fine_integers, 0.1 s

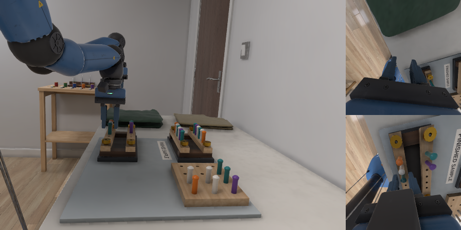R 399 188 870, 0 0 -100, 96 -28 0, 29. L 464 431 938, 0 0 -100, 68 -73 0, 38. Base. Camera 232 -641 1067, 43 89 -18, 90 -42 7
39922,18822,87044,-25132,-18845,35,2850,46376,43128,93834,-29184,-11563,40,3791,0,0,0

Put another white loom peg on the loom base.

39839,18821,87212,-25134,-18840,3,2850,46362,43120,93870,-29183,-11563,37,3791,-4,-1,-1
